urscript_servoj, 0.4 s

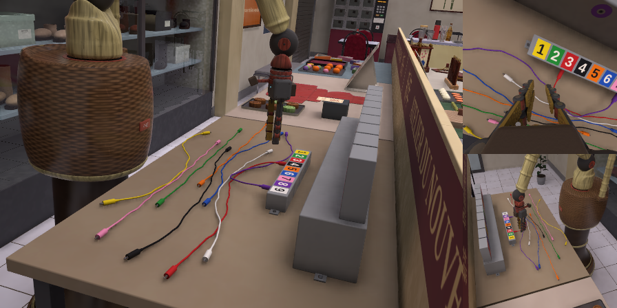R joints -14 31 33 90 0 25 -11, 574 133 93, 0 0 -100, 43 -90 0, 26. Torso joints 348. Base. Camera 839 -1136 486, -28 90 -34, 94 32 7
servoj([-0.2392, 0.5454, 0.5845, 1.5622, -0.0007, 0.4404, -0.2004])
rq_move(204)
set_torso([0.348])
set_base([0.000, 0.000, 0.0000])

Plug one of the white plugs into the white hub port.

servoj([-0.3407, 0.5239, 0.5986, 1.5854, 0.0095, 0.4225, -0.6261])
